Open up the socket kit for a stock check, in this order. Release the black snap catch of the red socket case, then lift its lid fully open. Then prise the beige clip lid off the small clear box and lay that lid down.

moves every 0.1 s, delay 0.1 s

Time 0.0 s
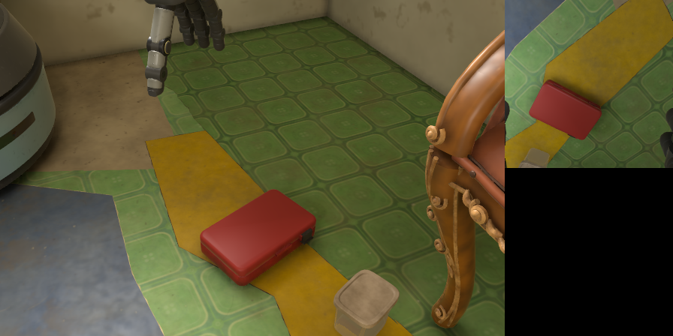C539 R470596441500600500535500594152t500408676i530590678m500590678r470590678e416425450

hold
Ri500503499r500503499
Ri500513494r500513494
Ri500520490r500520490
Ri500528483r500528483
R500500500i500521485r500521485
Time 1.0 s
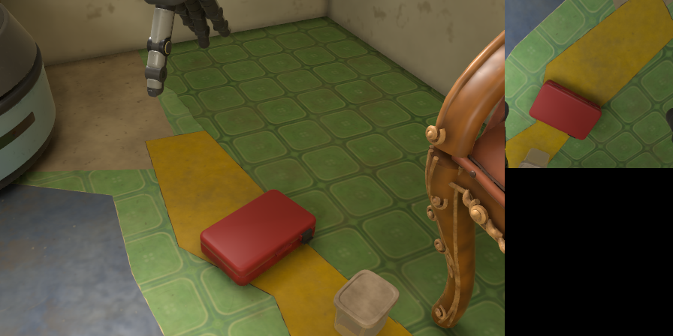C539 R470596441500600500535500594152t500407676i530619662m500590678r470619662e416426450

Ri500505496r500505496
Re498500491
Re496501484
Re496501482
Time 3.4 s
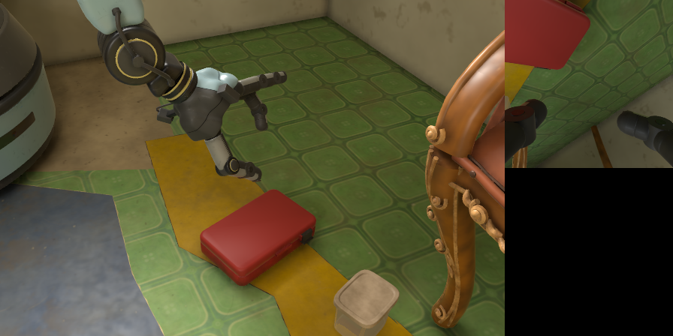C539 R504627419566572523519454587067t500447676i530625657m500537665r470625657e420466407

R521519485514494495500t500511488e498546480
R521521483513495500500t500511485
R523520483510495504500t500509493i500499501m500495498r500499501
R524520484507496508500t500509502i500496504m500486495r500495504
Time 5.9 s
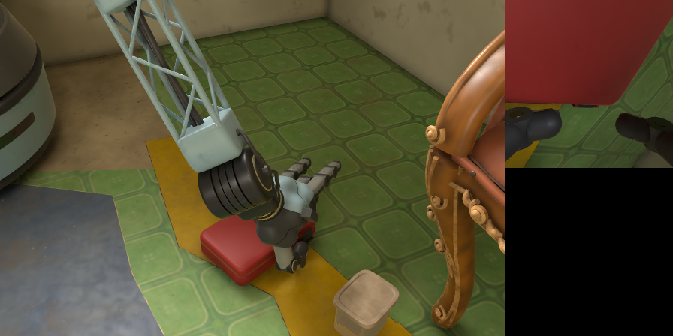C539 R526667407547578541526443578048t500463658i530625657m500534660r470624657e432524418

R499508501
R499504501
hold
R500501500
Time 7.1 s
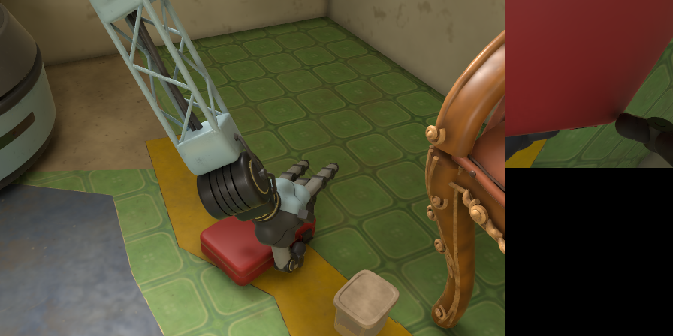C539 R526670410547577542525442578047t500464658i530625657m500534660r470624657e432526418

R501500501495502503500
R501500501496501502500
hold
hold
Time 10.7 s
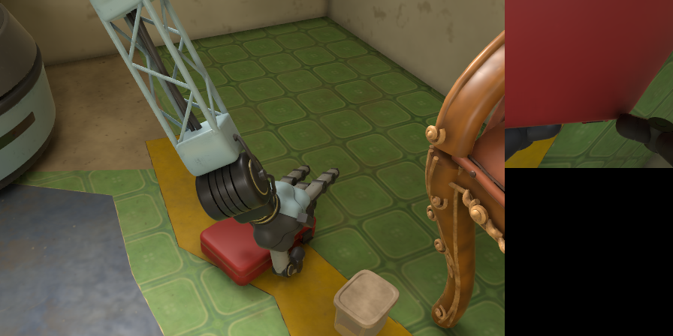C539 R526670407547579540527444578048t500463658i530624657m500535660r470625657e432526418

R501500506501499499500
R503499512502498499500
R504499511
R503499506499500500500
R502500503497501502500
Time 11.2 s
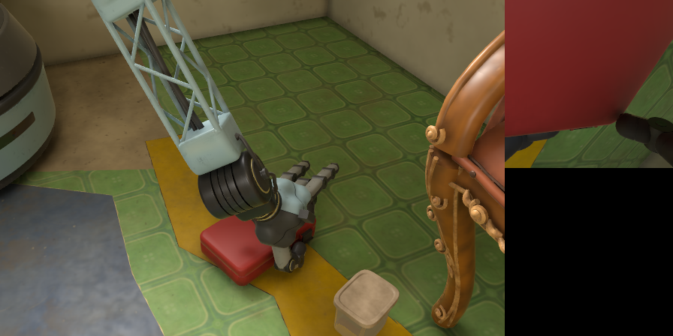C539 R527670410547578542525442578048t500463658i530624657m500535660r470625657e432526419

R502500502495502503500
hold
hold
hold
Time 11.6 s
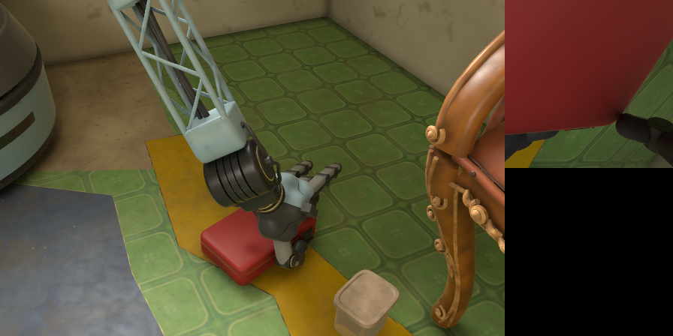C539 R527670411546581537529447580049t500463658i530624657m500535660r470625657e434523422

R500500502
hold
R501501502
hold
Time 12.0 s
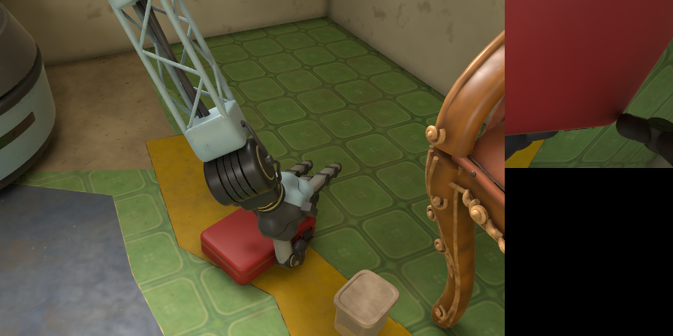C539 R527670411546581537529447580049t500463658i530624657m500535660r470625657e434523422

hold
R500500501498499501500t500502501m500497500r500499501
R500499501495499503500t500504500i500497503m500494499r500496504
R500499501493499504500i500494505r500493506
R501499500492499504500i500494505
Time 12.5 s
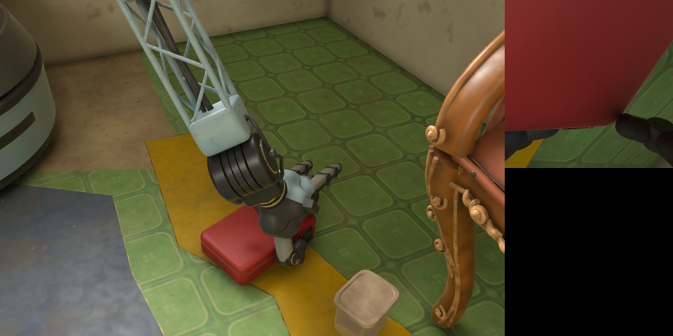C539 R527670412543583535529451582049t500462659i530623658m500534659r470623658e436522424

R500499500492499503500m500494499
R500499499492499503500t500506497i500494504m500494499r500495504
R500499499493498503500t500507497i500493505m500493499r500494505
R501498500493498503500i500492506m500493499r500493505
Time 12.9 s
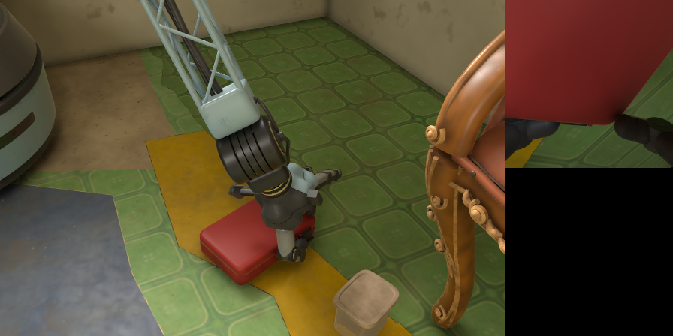C539 R527669411539588527529460587048t500461660i530616664m500533658r470616664e439519430

R500498500493498503500t500508496i500492505m500492499r500497502
R500498500493498503500
R500499500493498503500t500509495i500495503m500493499r500497502
R501499501493499503500t500508498i500495503m500493500r500495503
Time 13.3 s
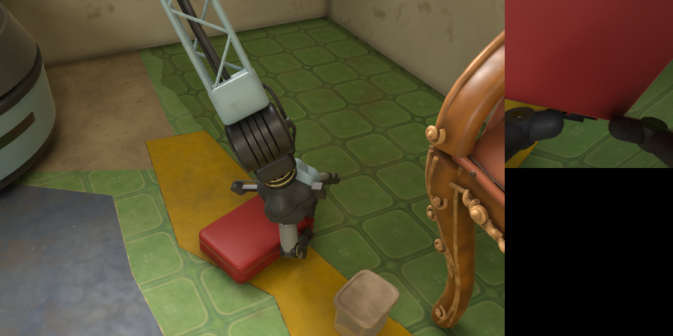C539 R527668411535591521528468591037t500467657i530607670m500527657r470612667e441517436

R501499500493499502500t500506499m500494500e504495513
R501498500494498502500t500503501i500499501m500499502
Ri500504497m500500502r500500499
Rt500503500i500506496m500499501r500502498
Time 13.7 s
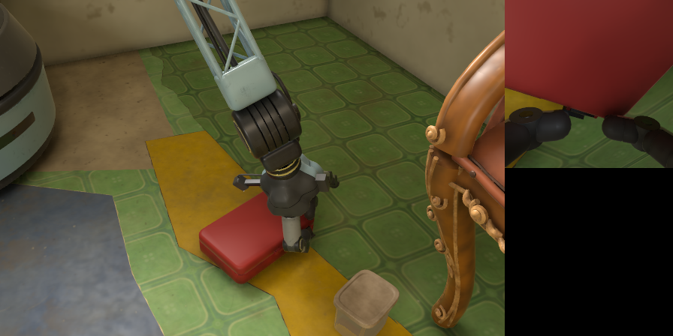C539 R527668411532594514527477594027t500472657i530604672m500522657r470607670e443515442

Rt500504499m500497500
Rt500504499i500502499m500496500r500501500
Rt500504499i500499501m500495499r500499501
Rt500504499i500497502m500495499r500497502
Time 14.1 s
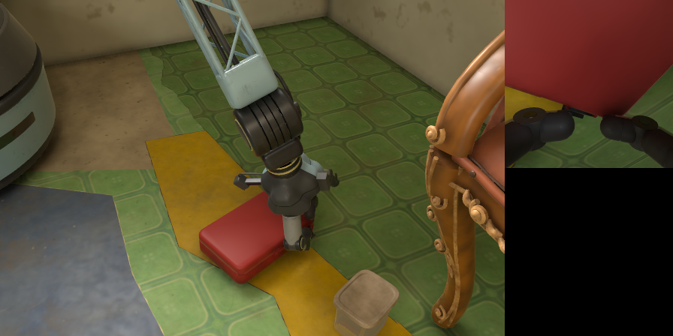C539 R527668411531594514527477594021t500476656i530609669m500520657r470609669e443515443

R500500499501503500500i500498501r500498501
R500499498504511498500t500497501i500505497m500503502r500505497
R499499496507515497500t500489502i500513491m500513503r500513491
R497500493510509495500t500485503i500515489m500518503r500515489
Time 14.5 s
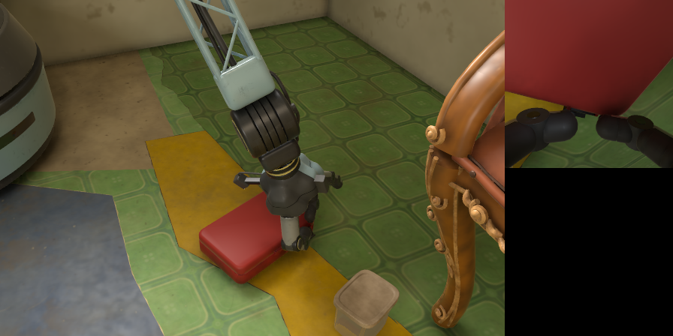C539 R527667410534593514535473590018t500477656i530610668m500518657r470610668e443514442

R495503492512501493500i500513490m500514502r500513490
R494505493515496492500r500507494
R495505498516495491500
R496504501516495491500t500499500
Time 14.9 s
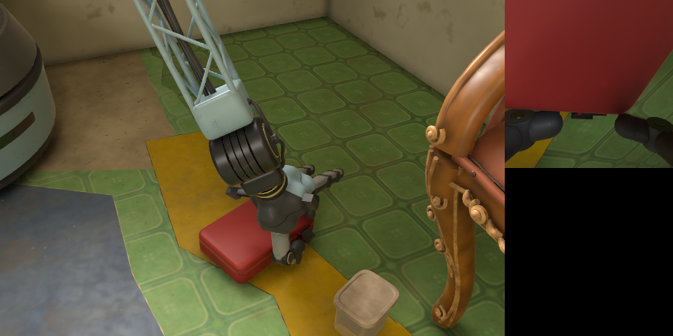C539 R526668408543586529534455583047t500464658i530625657m500534660r470624658e438517428

R498504505513496492500t500500499
R501503508508498495500
R504501511502499498500
R504500509498500501500
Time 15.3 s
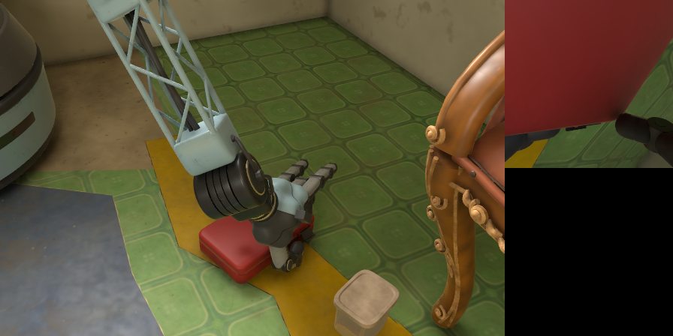C539 R526670411548576543526441576047t500463658i530625657m500534660r470624657e432525418

R503500506496501502500
hold
R501500502
hold
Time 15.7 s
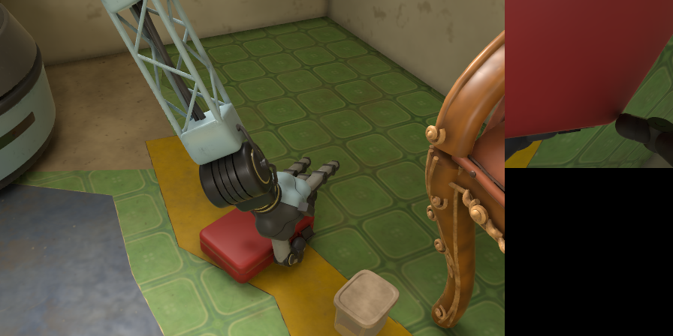C539 R527670413547579539527444578048t500463658i530625657m500534660r470624657e434523421

hold
hold
R500497500
R501495500e499495497
R502493499t500501501
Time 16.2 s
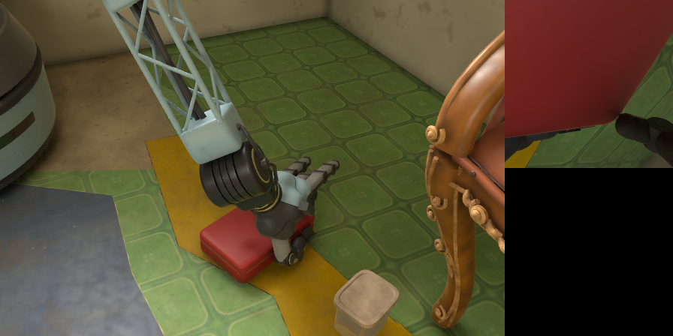C539 R527669413547579540527444578048t500463658i530625657m500534660r470624657e434523421

R502493499
R502494499
R502494499t500501500
R502495499
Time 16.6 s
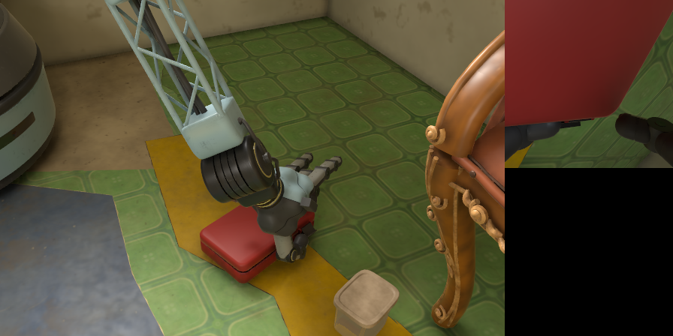C539 R527667412547579539527444578048t500463659i530625657m500534660r470624657e434521420

R501495499t500501499
R501497500
hold
hold
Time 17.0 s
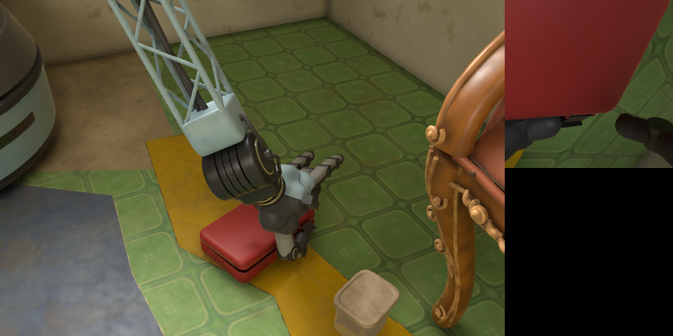C539 R528665412547579539527444578048t500463658i530625657m500534660r470624657e434519420

hold
R499501500496496502500t500500501m500497500
R498503500491493505500m500493500
R498503500489493506500m500490500
R499503499489494505500m500497500
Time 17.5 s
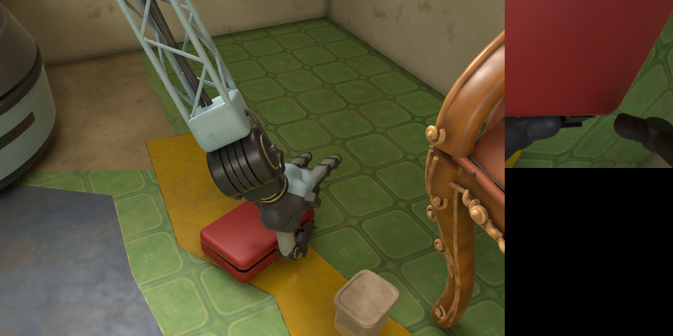C539 R527666412543582537525450583045t500463659i530625657m500532660r470624657e436519424

R499503498489495504500t500504498i500498501m500499499r500498502
R499502499488496504500t500507498i500495504m500496498r500494505
R499501500488497504500t500508497i500493506m500493497r500493506
R500501500489498504500t500503500i500502498m500500501r500502498
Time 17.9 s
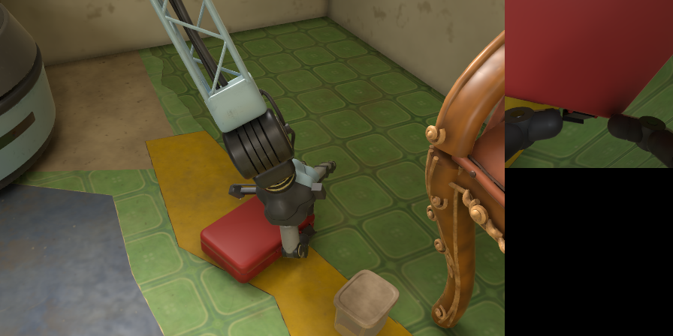C539 R527667411535590527521464591037t500466658i530622659m500526659r470622659e440517433

R499501499492498503500t500504501m500499502r500505496
R500499500495499502500t500504501m500499502
R500500500497499501500t500505500
Rt500505500
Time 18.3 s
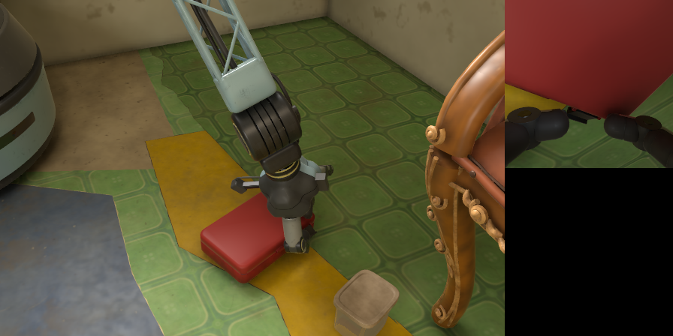C539 R526667411531594517520476595029t500471658i530624658m500523659r470624657e442515441

Rt500501499m500499500r500499501
Rt500502499i500497503m500495499r500496504
R500501499501502499500t500502498i500495504m500493498r500494505
R500501499505510498500t500499499i500497503m500498499r500496503
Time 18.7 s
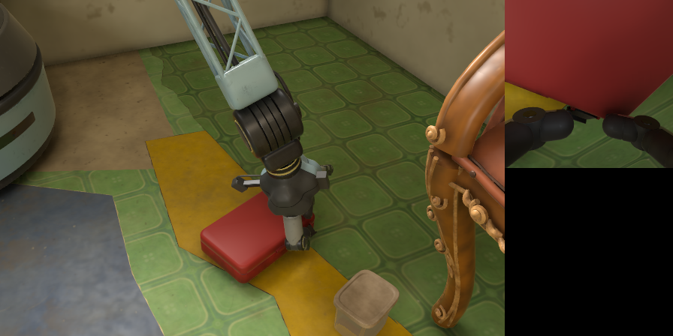C539 R527667411530594516519477595024t500474657i530624657m500522659r470624658e443515442

R500501497510517496500t500493500i500501499m500509501r500503498e493497474
R499502496515511494500t500488502i500504497m500516502r500505496
R497503495517502492500m500516502r500504497
R496505497518496491500m500509501r500505496
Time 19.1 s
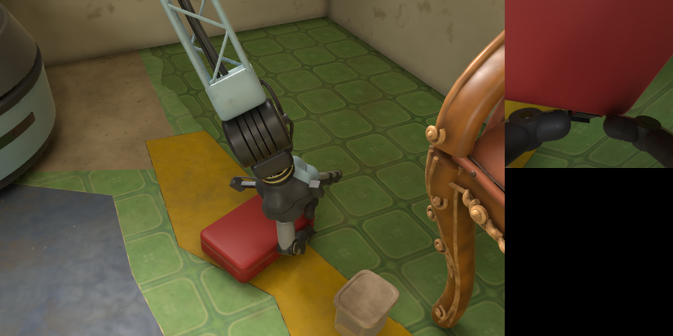C539 R527668410538590522532465588033t500470657i530623658m500526659r470620661e440515433

R497505501517495491500
R500504506513496494500r500503497
R502501509508497496500t500499500r500503497
R504500509
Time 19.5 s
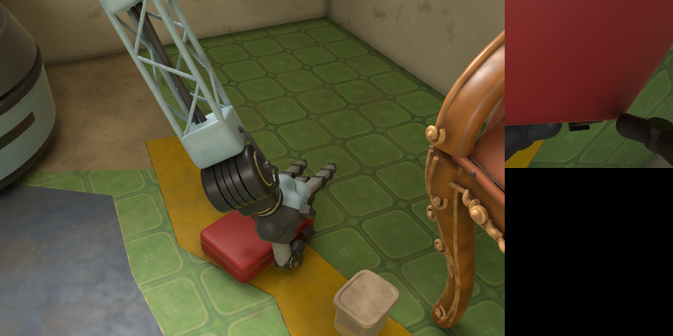C539 R526669411545579543523444579048t500463658i530625657m500535660r470622659e433525419

R503501506500500499500r500504496
R503500504
hold
Rt500501500
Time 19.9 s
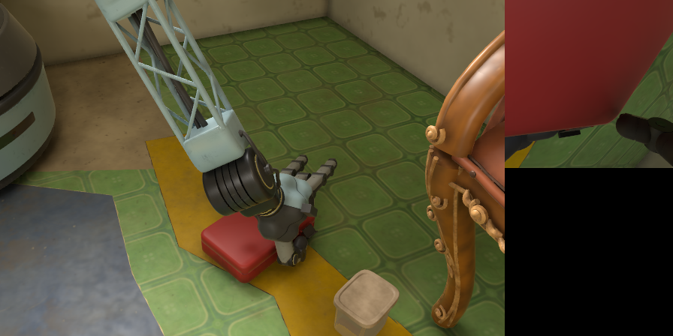C539 R527669414546577545522442578049t500463658i530625657m500535660r470622659e432527420

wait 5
Rt500501499
R501499501
hold
hold
hold
R500497500t500501500
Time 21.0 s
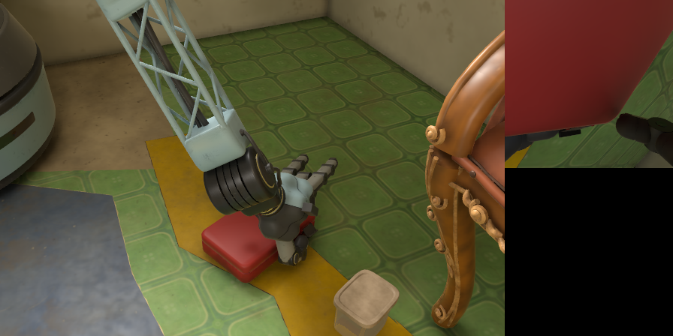C539 R527669414546577545522442578048t500463657i530625657m500535660r470622659e432527420

R501495500
R502493499
R503494499
R503494498t500501501
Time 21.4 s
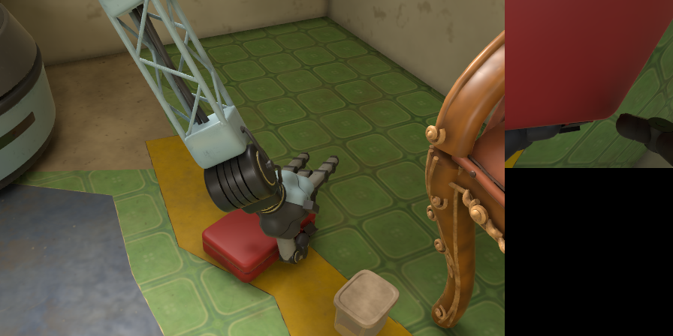C539 R528668414546577545522442578048t500463658i530625657m500535660r470622659e433525420

R503495498
R503495498
R503495498t500501501
hold
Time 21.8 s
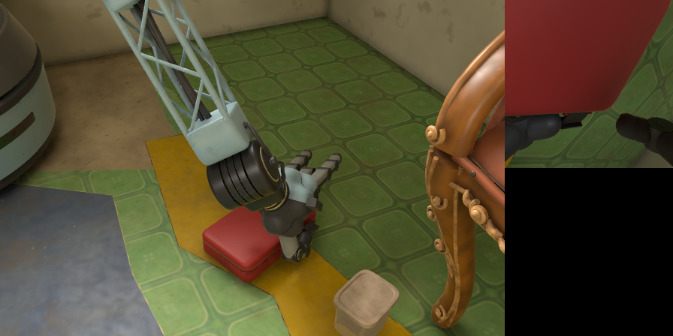C539 R529666413546577545522442578049t500463659i530625657m500535660r470622659e433524420

hold
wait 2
Rt500500501
R500501500
R500503499
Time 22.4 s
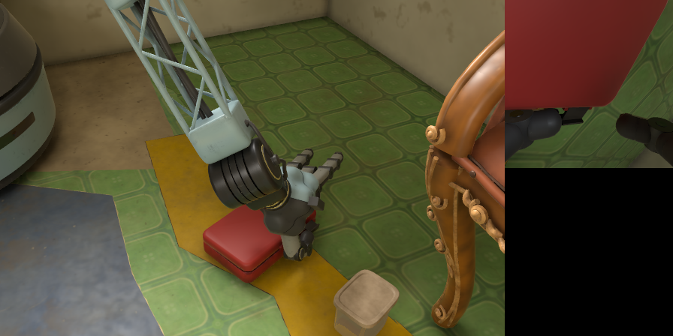C539 R529665413546577545522442578048t500463659i530625657m500535660r470622659e433523420

R498505497
R495506492
R491507488t500500499
R490507485t500500498
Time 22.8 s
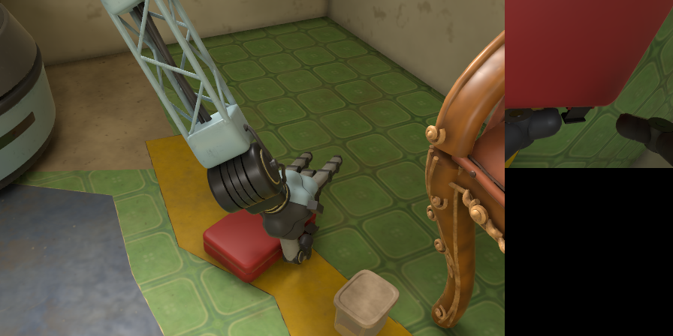C539 R528666411546577545521442578049t500463660i530625657m500535660r470622659e432525419

R491505486
R492504489
R494502493t500500499
hold
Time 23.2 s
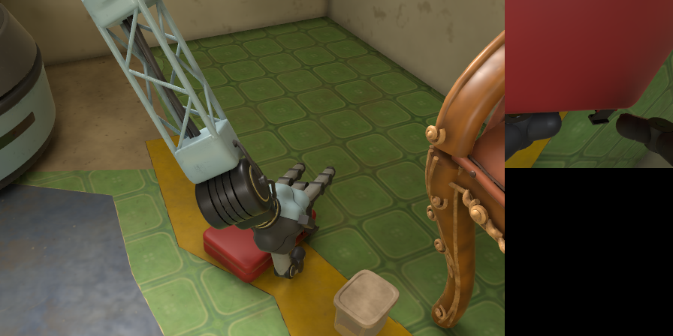C539 R525669406546577545521442578048t500463658i530625657m500535660r470622659e430528416

hold
hold
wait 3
R499500499
hold
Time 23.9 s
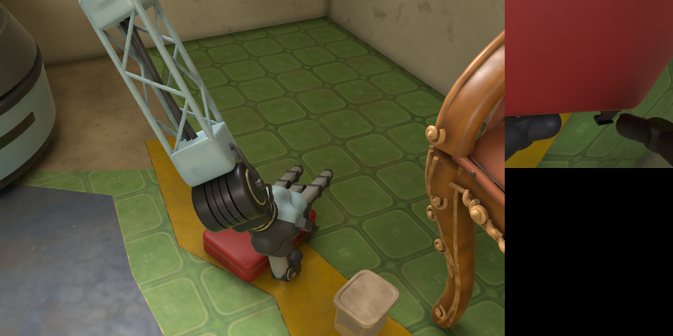C539 R524669405546577545521442578048t500463658i530625657m500535660r470622659e430528416

hold
hold
R498500502
R494500504500498500500e499495497
R492501505e499495496
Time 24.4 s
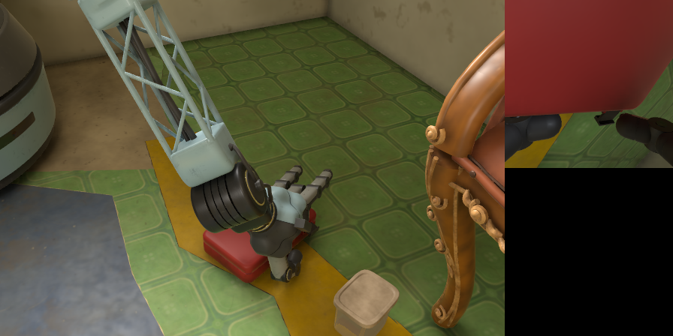C539 R523669405546577545521442578048t500463658i530625657m500535660r470622659e430527416

R491500505500498501500e500494497
R494496504500498501500
R496492502
R498487501
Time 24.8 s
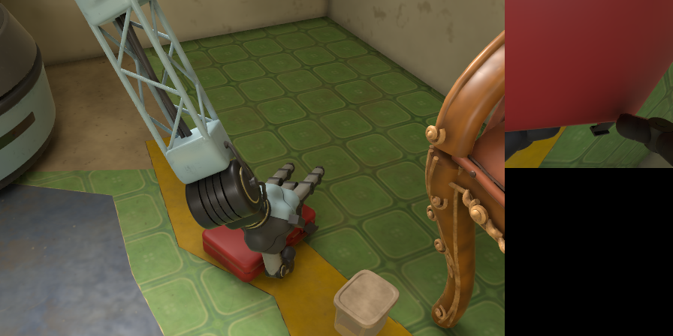C539 R520668407544577546519442579049t500463658i530625657m500535660r470622659e430523414

R497482502501500500500
R495475504502499499500
R492470507503499499500t500501500
R489464510504499498500
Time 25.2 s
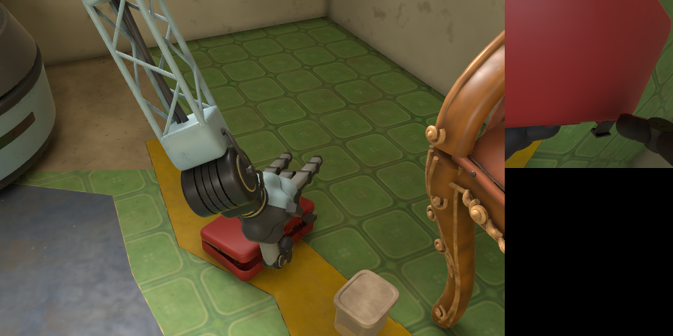C539 R519662408544576547518441579049t500463658i530625657m500535660r470622659e431516413

R485461513504499499500
R480461517504499499500e495454492
R478463521504499499500e491455490
R474468524504498499500
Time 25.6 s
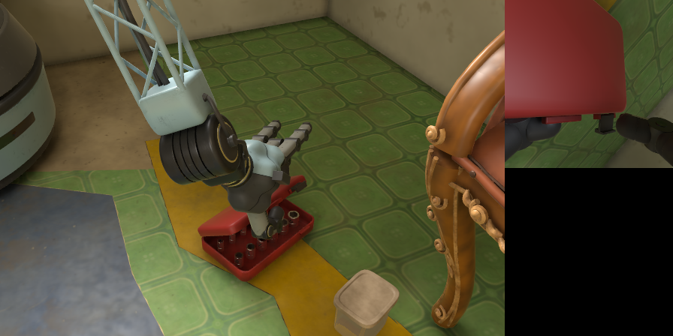C539 R513647414546573551516437576048t500463658i530625657m500535660r470622659e429498410

R472473527504498499500
R469480529503498499500
R467487531503498499500
R467493532504498499500
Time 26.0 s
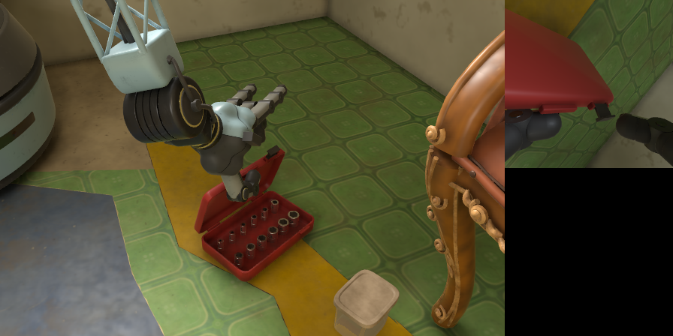C539 R502635424547570555514433573048t500463658i530625657m500535660r470622659e425483407

R469498529504499500500
R474503524503499500500e493499490
R480504519502499500500
R486504512
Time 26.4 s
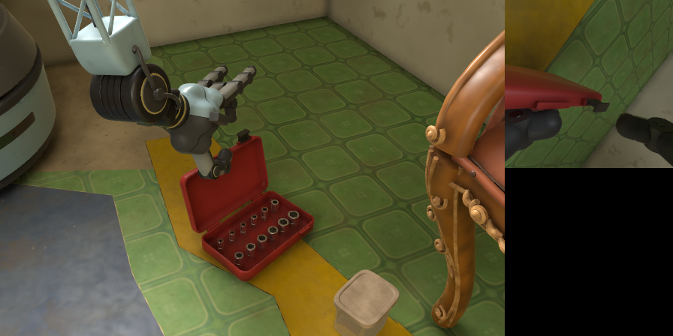C539 R489634436547567558512430571048t500463658i530625657m500535660r470622659e422478403

R493502508
R499500500501499500500
R505494493502499499500
R513483486504499498500
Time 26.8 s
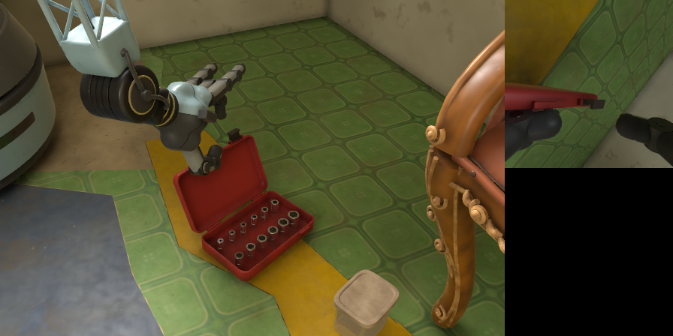C539 R486635439546566559511429570048t500463658i530625657m500535660r470622659e421479402

R518474481505499498500
R518471481505499498500
R514476485504499498500
R508485491
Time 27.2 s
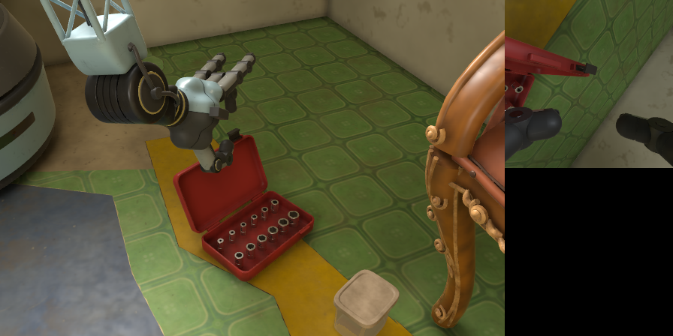C539 R492626433547561564508425566048t500463658i530625657m500535660r470622659e420476402

hold
R501500500
hold
Rt500499500
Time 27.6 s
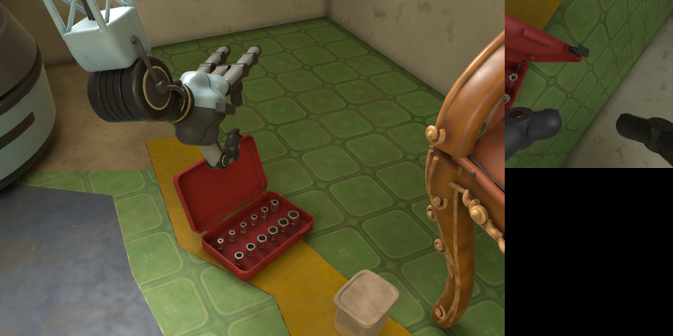C539 R494622431547560565507424565048t500463658i530625657m500535660r470622659e419474402

Rt500494507m500506507
Rt500477517m500524516
Rt500460519m500542518
Rt500454511m500546510
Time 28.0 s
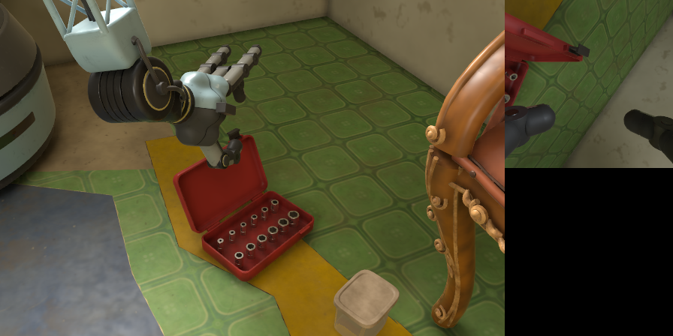C539 R494622431548559565507424565078t500450670i530625657m500551673r470622659e419475401

Rt500466502m500530502
Rt500481498m500514499
Rt500493498
Rm500501500
Rt500501500m500498500r500503497
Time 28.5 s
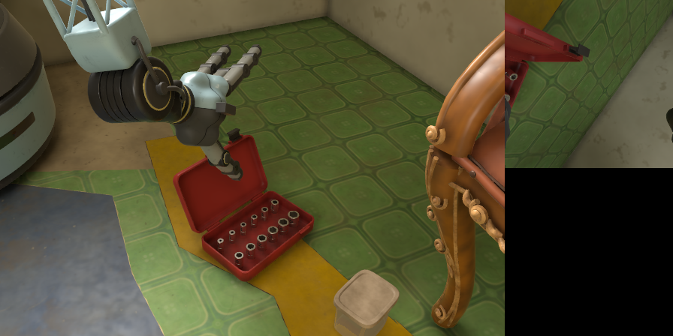C539 R494622431548560565507424565152t500408676i530625657m500591678r470622659e419475401

R501499498501503502500t500504500m500494500
R503499495503507503500
R506499490506514506500t500504499m500496499r500503497
R509499486509520508500t500503499m500496499
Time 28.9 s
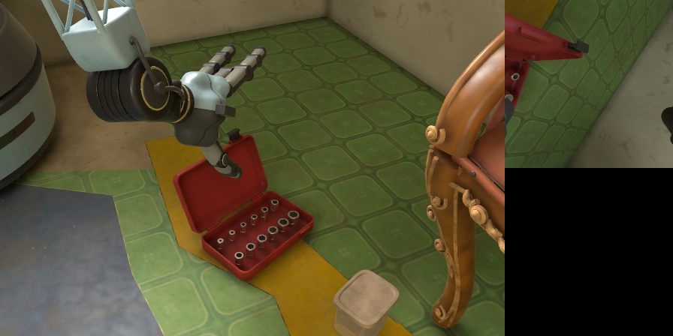C539 R495622430550559563514423562149t500412677i530625657m500585678r470621660e419474401

R510498483511524509500t500503500m500496500e490500487
R511498483512525509500t500501500m500498500e489501486
R511498483513526509500t500507502i500498502m500487503r500502498e489500487
R511498483513526509500t500500499i500500499m500499500r500504496e490501488
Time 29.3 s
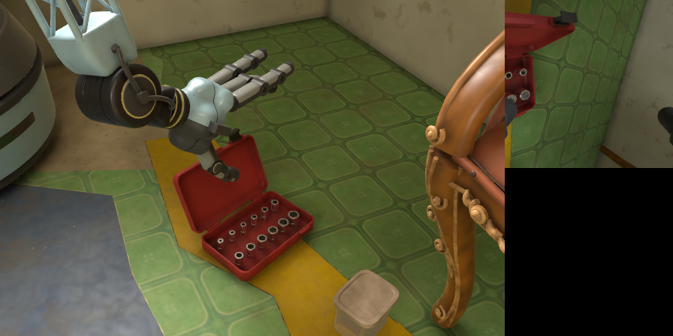C539 R499621423562557554542418539142t500415676i530625657m500581678r470621661e416475397

R511497483513526507500t500501500i500500499m500498500r500504496
R511498483513525506500t500499499i500502498m500506498r500503497
R511498484514525506500i500503497
R512498483515525505500i500503497r500503497
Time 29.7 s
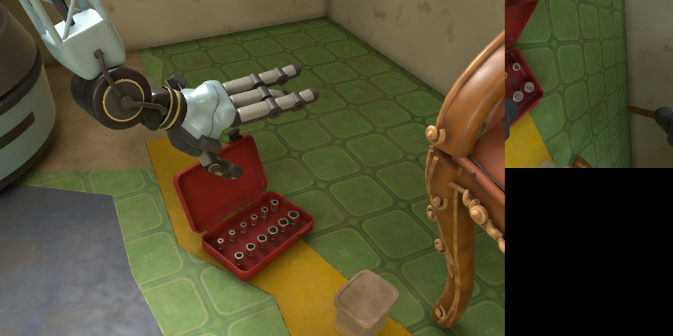C539 R504620415573555540559419504138t500417676i530621660m500579678r470619662e411475392

R512499483515525504500i500505496m500501500r500506495
R512501482514525504500i500503497
R513503481514526503500r500505496
R514507480515526503500i500504496r500503497
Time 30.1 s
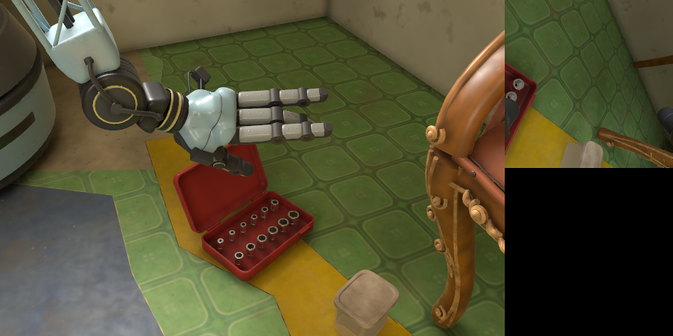C539 R509620407581553524558427465140t500418676i530621660m500581678r470623659e408477388

R514511478515526503500
R515511478515525502500i500505496
R515511477514525501500i500505496
R515511477514525501500
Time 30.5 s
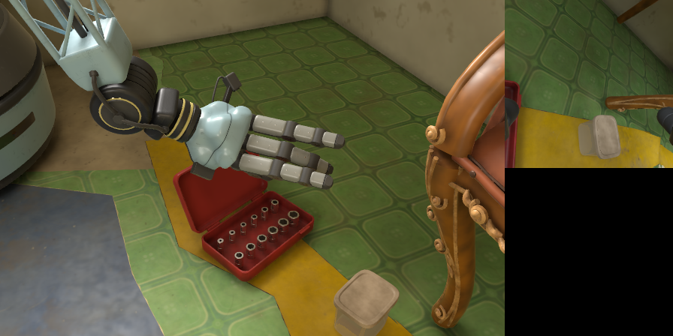C539 R515624398585553506542441431140t500417676i530623659m500581678r470624657e408482387

R516511478514526500500i500501499
R516512477515526499500i500501499
R516512477514526498500
R516511477514526497500
